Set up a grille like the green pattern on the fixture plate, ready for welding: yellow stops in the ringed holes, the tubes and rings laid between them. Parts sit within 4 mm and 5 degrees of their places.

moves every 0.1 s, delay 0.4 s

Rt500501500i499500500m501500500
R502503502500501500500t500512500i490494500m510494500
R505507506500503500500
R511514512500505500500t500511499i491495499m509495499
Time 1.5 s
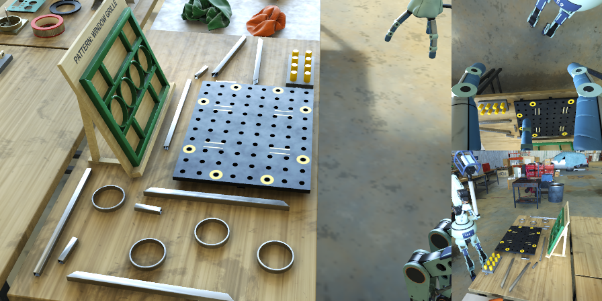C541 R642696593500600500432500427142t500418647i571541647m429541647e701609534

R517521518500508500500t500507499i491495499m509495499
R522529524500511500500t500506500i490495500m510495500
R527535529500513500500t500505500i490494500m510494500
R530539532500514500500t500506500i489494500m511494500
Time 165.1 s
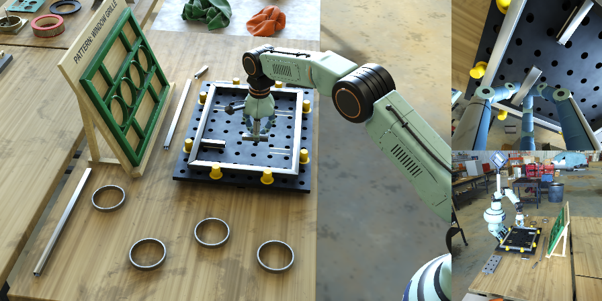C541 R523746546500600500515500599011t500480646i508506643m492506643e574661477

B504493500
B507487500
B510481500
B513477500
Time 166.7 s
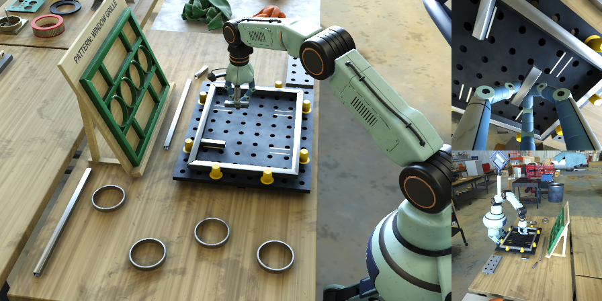C541 R509746587500600500515500599011t500480646i508506643m492506643e561661518

B509482500
B507487500
B504493500
hold
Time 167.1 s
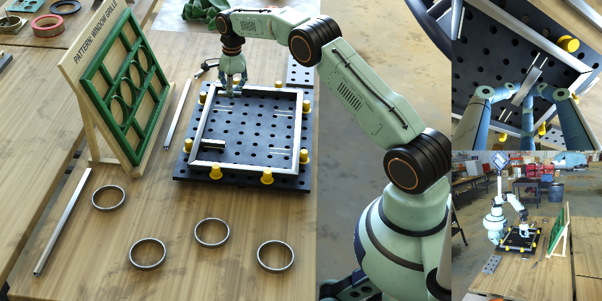C541 R504746601500600500515500599011t500480646i508506643m492506643e556661532

hold
hold
hold
hold
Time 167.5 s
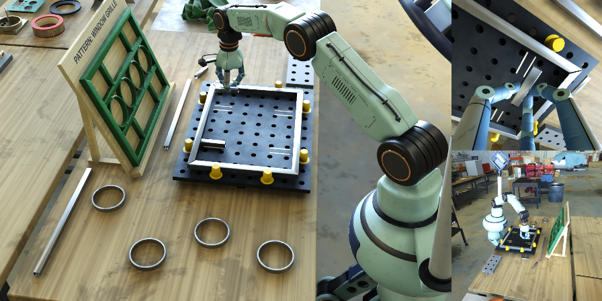C541 R502746606500600500515500599011t500480646i508506643m492506643e553661538

hold
hold
R496503499
R493508498500499500500
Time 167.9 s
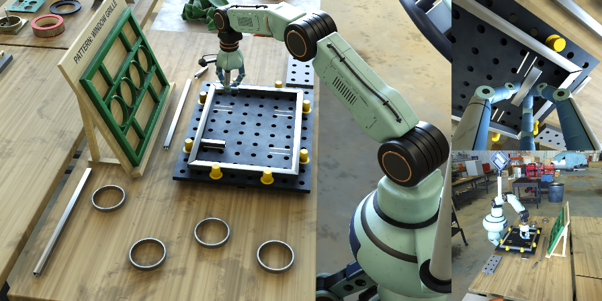C541 R503746605500600500515500599011t500480646i508506643m492506643e553661538

R493516497
R494520498500499501500
R497517499
R499513499
R500507500
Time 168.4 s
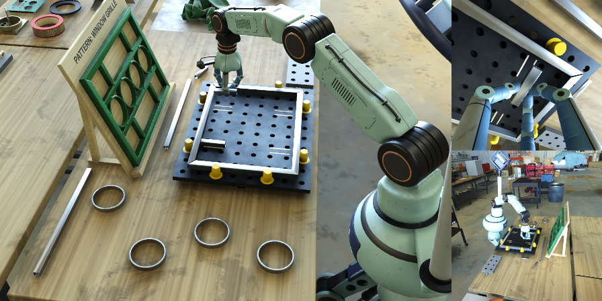C541 R500749605500600500515500599011t500480646i508506643m492506643e552664538

R500502500
hold
hold
hold
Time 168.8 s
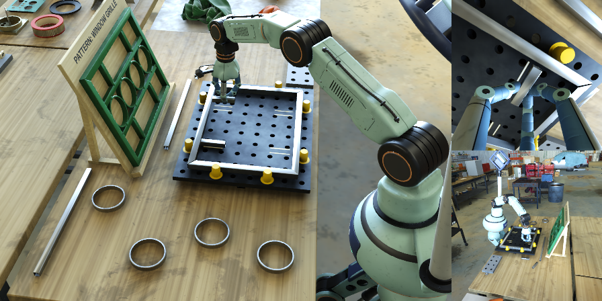C541 R499755604499600500514500599011t500480646i508506643m492506643e551666539

R501501500499500501500
R501503501498500503500
R501504501
R501504500499500502500
R500505500
R500505500
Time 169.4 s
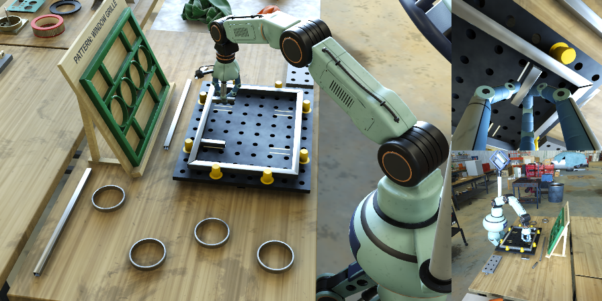C541 R500755604499600500514500599011t500480646i508506643m492506643e551666539

R500505500
R500505500
R500505500
R500506500
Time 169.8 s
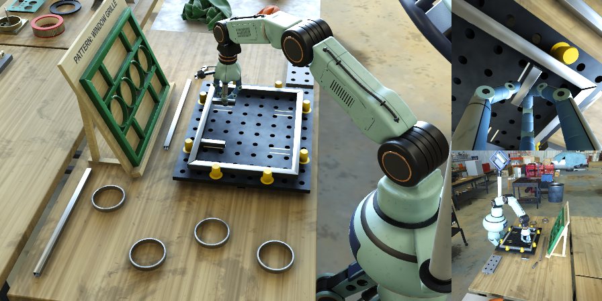C541 R500758605496600498514503599011t500480646i508506643m492506643e552667540

R499505500
R498505500
R497503500
R497502500
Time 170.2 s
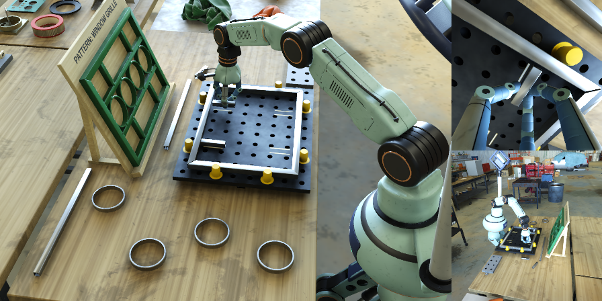C541 R500760604496600498514503599011t500480646i508506643m492506643e552668541

R498501500
hold
hold
Rt500515493i499495498m501495498
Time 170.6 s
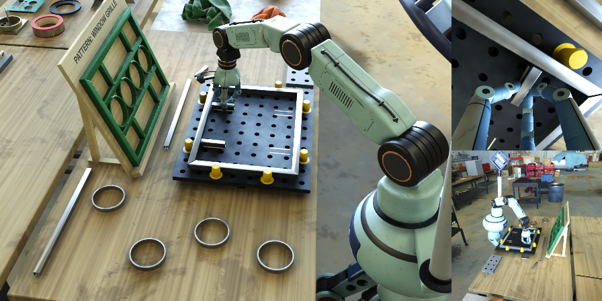C541 R499762604496600498514503599011t500480646i508506643m492506643e551670541

Rt500505498i501497500m499497500
Rt500499500i501500500m499500500
Rt500496500i503501500m497501500
Rt500495500i505502500m495502500
Rt500495500i511505502m488505502
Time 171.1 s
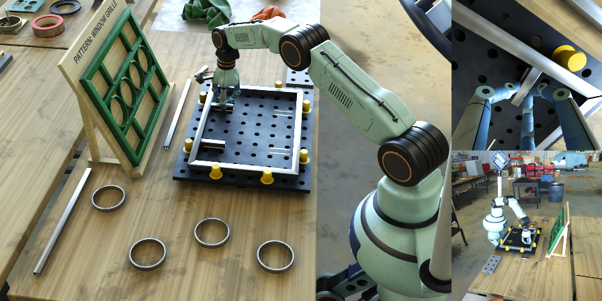C541 R498762604496600498514503599011t500480646i508507643m492507643e551670541

Ri511504503m489504503
Rt500501500
R500498500t500502500m495501502
R500491500i502501501
